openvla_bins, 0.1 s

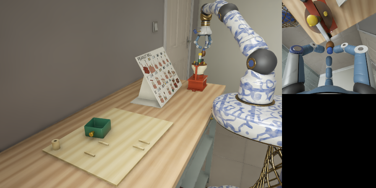R 431 -311 1426, 1 96 29, 0 -29 96, 27, tips 0 -21 132, 18 11 132, -19 11 132. Base. Camera 475, -2 -94 -35

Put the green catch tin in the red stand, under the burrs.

132 122 123 128 128 128 50 128 128 128 128 128 128 128 128 128 128 128 128
